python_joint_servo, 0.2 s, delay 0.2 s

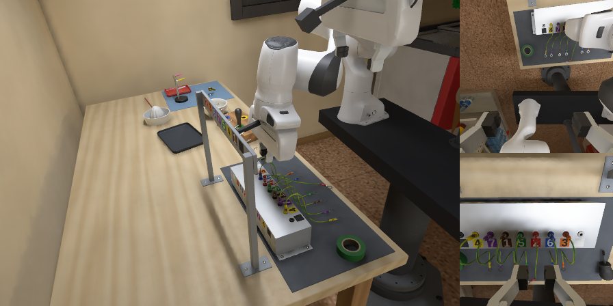R joints 31 41 12 76 -16 57 42, 649 119 160, 15 1 -99, 10 -100 0, 17. L joints -1 -13 7 108 1 85 6, 545 301 440, 0 0 -100, 0 -100 0, 80. Camera 859 749 586, -15 -83 -53, -97 23 -9
right.servo_j([0.545, 0.722, 0.215, 1.333, -0.273, 0.993, 0.740])
right.gripper.move(0.017)
left.servo_j([-0.012, -0.222, 0.116, 1.877, 0.025, 1.485, 0.099])
left.gripper.move(0.080)

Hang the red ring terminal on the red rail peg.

right.servo_j([0.532, 0.837, 0.228, 1.234, -0.232, 1.046, 0.698])
